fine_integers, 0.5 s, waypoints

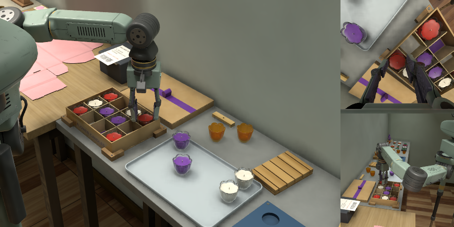R 616 -134 67, 0 0 -100, -43 90 0, 45. Base. Camera -364 -751 877, 72 39 -58, 48 -88 0
61629,-13411,6697,-6895,30649,37,4525,0,0,0

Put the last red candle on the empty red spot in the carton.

61629,-13411,7097,-6899,30648,37,6025,7,-4,0
